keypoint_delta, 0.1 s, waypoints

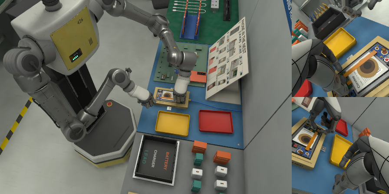R -52 985 630, 10 99 -4, 91 -11 -40, 9, tips 17 33 122, 18 69 123, 7 47 80, -11 43 71. L 115 1018 683, 0 100 0, 31 0 95, 4, tips 17 -36 122, 19 -65 124, 7 -47 80, -11 -44 71. Base. Camera 1860, -5 82 57, 100 6 0

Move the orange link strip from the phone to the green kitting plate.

R500500499504500499496501502t500500500i500500500m500500500r500500500 L500504500499500495502500504t500500500i500499500m500500499r500500499 B500500500
